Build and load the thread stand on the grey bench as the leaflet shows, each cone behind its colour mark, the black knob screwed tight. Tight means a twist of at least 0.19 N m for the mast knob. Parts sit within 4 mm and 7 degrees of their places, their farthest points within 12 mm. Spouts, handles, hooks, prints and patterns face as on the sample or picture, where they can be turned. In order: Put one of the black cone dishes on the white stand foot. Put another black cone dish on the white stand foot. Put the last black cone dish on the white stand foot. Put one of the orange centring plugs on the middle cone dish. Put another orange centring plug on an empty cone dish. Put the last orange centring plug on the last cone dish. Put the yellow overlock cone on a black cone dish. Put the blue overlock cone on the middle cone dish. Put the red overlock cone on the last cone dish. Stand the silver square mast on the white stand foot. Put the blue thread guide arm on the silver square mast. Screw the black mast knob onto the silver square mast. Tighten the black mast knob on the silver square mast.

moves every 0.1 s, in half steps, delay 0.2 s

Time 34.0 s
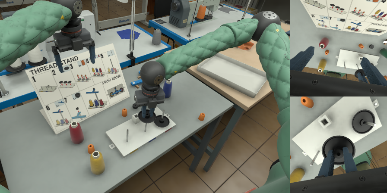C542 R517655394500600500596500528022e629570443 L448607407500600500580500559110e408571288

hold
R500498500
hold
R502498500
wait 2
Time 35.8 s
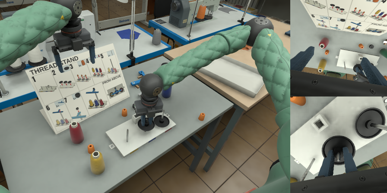C542 R517671394500600500596500528022e626576445 L448607407500600500580500559110e408571288

R502530498
R502520498
hold
hold
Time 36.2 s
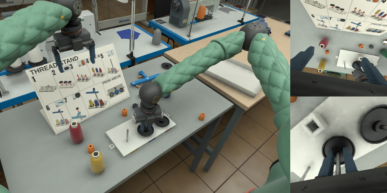C542 R517679394500600500596500528022e624582446 L448607407500600500580500559110e408571288

hold
R500498498500500500526
Re488502499
hold
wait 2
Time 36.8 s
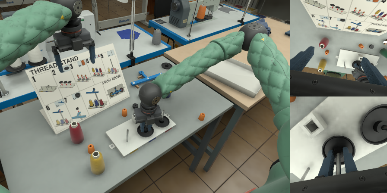C542 R517680394500600500596500528022e624582446 L448607407500600500580500559110e408571288

hold
hold
hold
R502490500
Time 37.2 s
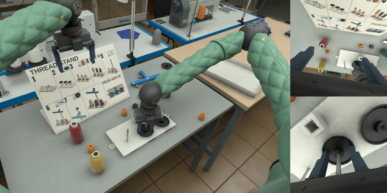C542 R517680394500600500596500528048e624582446 L448607407500600500580500559110e408571288

R502478500
R505458510
R508436525
R514426547e542472493
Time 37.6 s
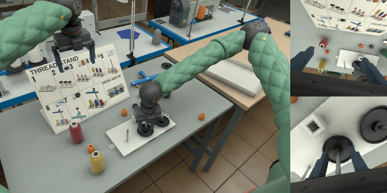C542 R517677394500600500596500528048e625581446 L448607407500600500580500559110e408571288

R517428567
R520438581
R523446591
R525456594
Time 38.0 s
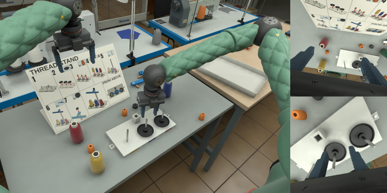C542 R520663406500600500596500528048e634575444 L448607407500600500580500559110e408571288

R525462598e544502495
R525468598e536502495
R523470597e530508498
R523474599e524510498
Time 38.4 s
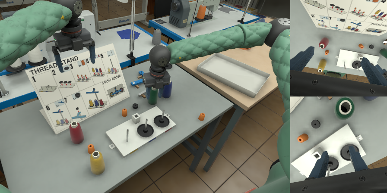C542 R526655426500600499596500528048e648575443 L448607407500600500580500559110e408571288

R526478600e518510499
R526484600e512514501
R526486602e508512501
R526492600
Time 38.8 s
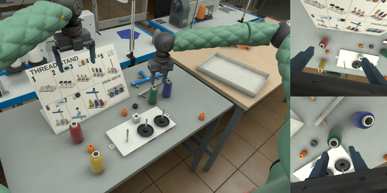C542 R531650448500600499596500528048e656576441 L448607407500600500580500559110e408571288

R523494599
R524498601
R523504599e484514507
R526510600e479512508
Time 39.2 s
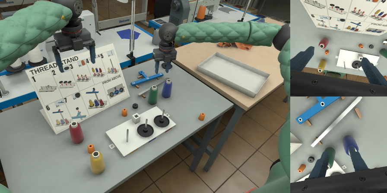C542 R537649470500600499596501528048e660578441 L448607407500600500580500559110e408571288

R523510599
R523514597
R523518599
R523524595
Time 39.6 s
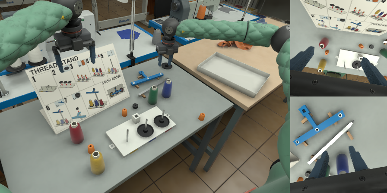C542 R542652491500600499596500528048e659580442 L448607407500600500580500559110e407571288

R523526595e455522513
R523528597
R523528597
R521534591
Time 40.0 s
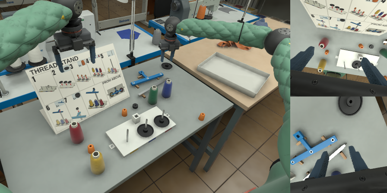C542 R548658512500600499596500528048e655585443 L448607407500600500580500559110e407571288

R518536585
R518538573
R512536555
R509530535
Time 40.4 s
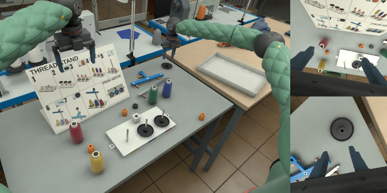C542 R553666532500600499596500528048e647590446 L448607407500600500580500559110e407571288

R503522518
R502512506
hold
hold
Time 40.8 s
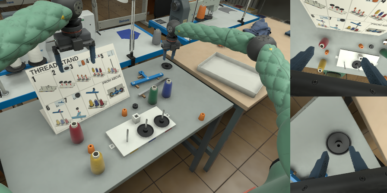C542 R555672540500600499596500528048e641595447 L448607407500600500580500559110e407570288

hold
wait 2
R498494494
hold
hold
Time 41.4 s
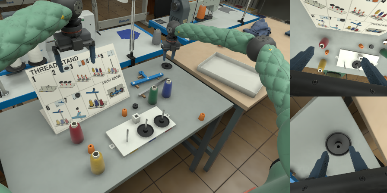C542 R555673540500600500596500528048e641596447 L448607407500600500580500559110e407570288

hold
R500504496
R500514496
R502528496e468520504
R502536498
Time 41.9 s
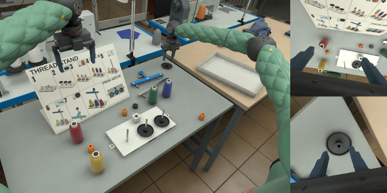C542 R554673539500600500596500528048e641596447 L448607407500600500580500559110e407570288

R500530498
R500522496
R500514496
R500510496
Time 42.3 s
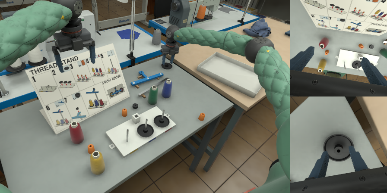C542 R555681539500600500596500528048e640598448 L448607407500600500580500559110e407571288

hold
R500498498
hold
hold
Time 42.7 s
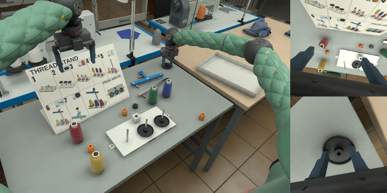C542 R555684539500600500596500528048e640600448 L448607407500600500580500559110e407571288

R500494496500500500470
hold
hold
R502496498
hold
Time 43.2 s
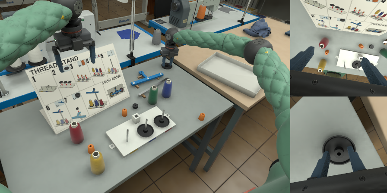C542 R554684539500600499596500528031e640600448 L448607407500600500580500559110e407571288

hold
R500494496502500500495
R499484492
R497468486
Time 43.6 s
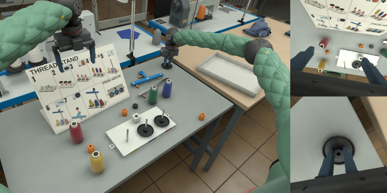C542 R555684539500600500596500528022e640600448 L448607407500600500580500559110e407571288

R489450465
R482438443
R474434422
R471438410498500500500e510468495
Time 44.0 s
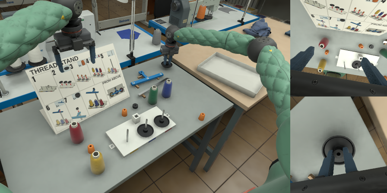C542 R553677535500600501596500528022e643597447 L448607407500600500580500559110e407571288

R471446408e506470496
R467446404e506478496
R467452404e500486498
R467454402e496484498
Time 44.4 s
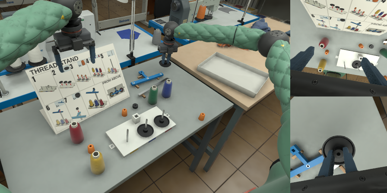C542 R547665516500600501596500528022e650588445 L448607407500600500580500559110e407571288

R469458402e492482499
R466458400e490482499
R466460400e486484499
R466462398e484482499
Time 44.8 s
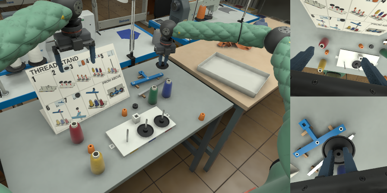C542 R540656497500600500596500528022e654583443 L448607407500600500580500559110e407571288

R466466398
R466470398
R464474394
R464476396e466484503
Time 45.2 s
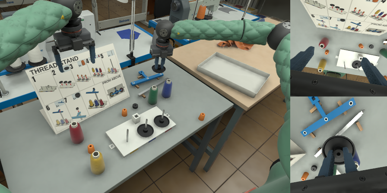C542 R532649476500600500596500528022e655578442 L448607407500600500580500559110e407571288

R464478394e460484503
R466482394e458486503
R466486394e456488503
R466488394e450486502
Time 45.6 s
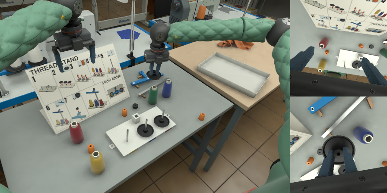C542 R525645454500600500596500528022e651574442 L448607407500600500580500559110e407570288

R466492396e446488502
R464496394e440488503
R464498398e436490503
R464502394e430490501
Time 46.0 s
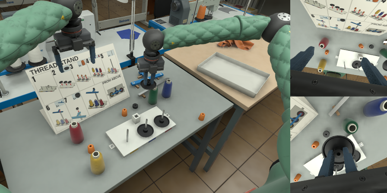C542 R517644432500600500596500528022e643570442 L448607407500600500580500559110e408571288

R466506394e430496501
R466508394e426496500
R466512394e417496496
R466512396e417496494
